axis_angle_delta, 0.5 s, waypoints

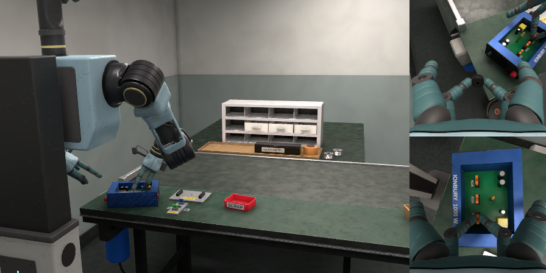R 462 -8 63, -22 44 -87, 94 35 -6, 112, tips 19 -92 115, 19 92 115, -19 8 130, -19 -8 130. L 419 194 101, 64 -30 -71, -43 -90 0, 112, tips 19 75 127, 19 -75 127, -19 -18 130, -19 18 130. Base. Camera -917 -730 591, 92 31 -22, 31 -95 -2

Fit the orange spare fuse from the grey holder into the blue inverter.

right position: -0.3 0.5 -1.0; rotation: -0.94 -0.33 0.00 10.3; thumb: 0.0 0.0 0.0; index: 0.0 0.0 0.0; middle: 0.0 -1.1 -0.5; ring: 0.0 1.0 -0.5
left position: 0.1 0.0 0.0; rotation: 0.93 -0.25 0.27 0.1; thumb: 0.0 0.0 0.0; index: 0.0 0.0 0.0; middle: 0.0 1.7 -0.7; ring: 0.0 -1.7 -0.7
base: 0.0 0.0 0.0
